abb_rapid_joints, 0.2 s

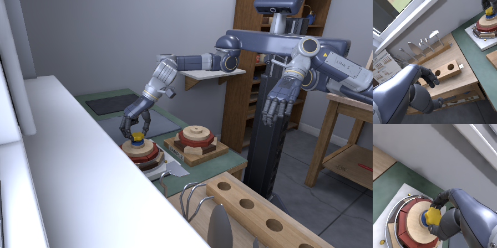R joints 28 88 -84 69 53 -76 63, 663 -177 133, 0 0 -100, 95 -32 0, 34, tips 8 21 124, 25 69 125, 6 72 125, -10 40 60, -21 39 54. L joints 59 93 -59 124 76 -97 61, 413 193 234, 0 0 -100, -100 0 0, 30, tips 15 -24 124, 24 -69 125, 7 -70 125, -10 -40 66, -22 -39 59. Torso joints 484. Base. Camera 1125 443 533, -69 -59 -42, -66 75 4
T_ROB_R: MoveAbsJ [27.9,88.1,-83.8,69.4,53.4,-76.5,62.6], vmax, fine, tool0;
T_ROB_R: g_MoveTo 34.2;
T_ROB_R: Set_thumb [8.1,21.3,123.5];
T_ROB_R: Set_index [24.6,68.9,124.7];
T_ROB_R: Set_middle [6.0,72.2,124.7];
T_ROB_R: Set_ring [-9.5,39.7,60.0];
T_ROB_R: Set_little [-20.5,39.1,54.4];
T_ROB_L: MoveAbsJ [59.0,93.3,-59.3,124.0,76.4,-97.0,60.8], vmax, fine, tool0;
T_ROB_L: g_MoveTo 30.2;
T_ROB_L: Set_thumb [14.9,-24.4,124.5];
T_ROB_L: Set_index [24.0,-69.5,125.1];
T_ROB_L: Set_middle [6.8,-69.8,125.2];
T_ROB_L: Set_ring [-9.9,-40.1,66.2];
T_ROB_L: Set_little [-21.6,-39.1,59.3];
Set_torso [484.5];
Set_base [0.0,0.0,0.0];

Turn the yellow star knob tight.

T_ROB_R: MoveAbsJ [27.2,88.2,-83.9,68.9,52.6,-78.2,65.4], vmax, fine, tool0;
T_ROB_R: g_MoveTo 19.8;
T_ROB_R: Set_thumb [21.3,64.2,105.6];
T_ROB_R: Set_index [21.4,49.2,118.0];
T_ROB_R: Set_middle [5.1,50.3,116.4];
T_ROB_R: Set_ring [-9.6,39.8,58.6];
T_ROB_R: Set_little [-20.6,39.2,53.0];
T_ROB_L: MoveAbsJ [59.0,93.5,-59.2,124.0,76.5,-97.1,60.9], vmax, fine, tool0;
T_ROB_L: g_MoveTo 30.3;
T_ROB_L: Set_thumb [14.8,-24.8,124.3];
T_ROB_L: Set_index [23.9,-69.5,125.1];
T_ROB_L: Set_ring [-9.9,-40.3,66.4];
T_ROB_L: Set_little [-20.9,-39.1,59.2];
Set_base [0.1,0.0,0.0];
